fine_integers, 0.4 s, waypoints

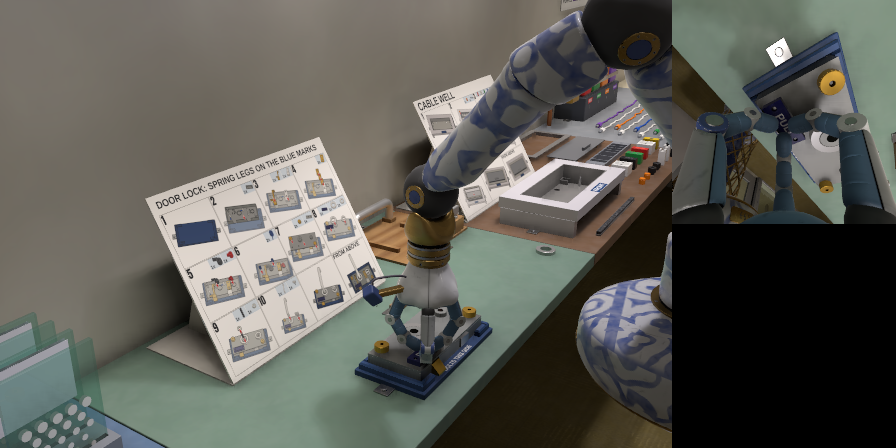R 427 156 862, 1 0 -100, 36 -93 0, 12, tips 0 -16 131, 12 7 131, -12 7 131. Base. Camera 136 1042 1426, 41 -84 -36, -90 -43 -2
42738,15603,86179,30878,5756,143,1230,0,-1561,13123,1173,690,13126,-1151,653,13107,0,0,0

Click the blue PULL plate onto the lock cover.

42732,15509,84940,30857,5754,108,701,0,-1383,13129,868,493,13028,-853,455,13013,-2,-5,-1
